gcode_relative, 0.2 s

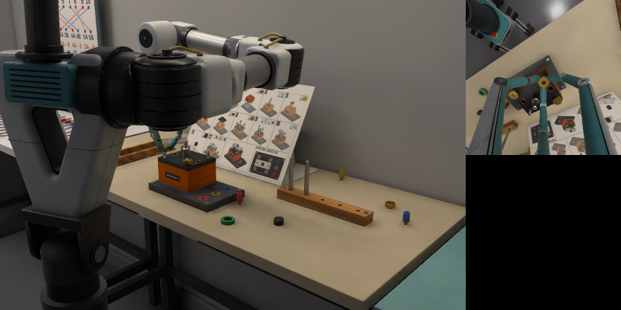R 493 75 128, 1 -2 -100, 99 16 0, 18, tips 0 -14 198, 13 8 198, -14 8 199. Base. Camera -668 -609 532, 88 36 -31, 38 -92 -1

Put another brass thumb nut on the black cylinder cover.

G91 G1 X-0.1 Y-0.3 Z-7.8 A0.0 B0.0 C0.0 S3.0
